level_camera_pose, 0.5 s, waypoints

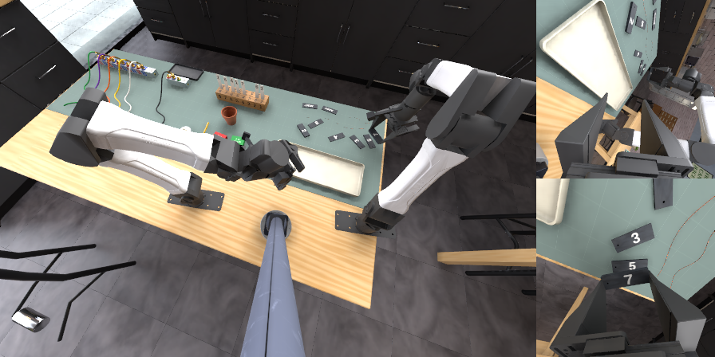R 427 566 445, 0 100 1, -34 0 94, 69. L 66 481 305, 72 58 39, 51 -82 27, 56. Camera 622, 0 91 41, 100 0 0
R607642361500600501466500594069 L516620326572558539551418527056

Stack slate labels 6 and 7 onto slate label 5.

R608647364500600501480499598059
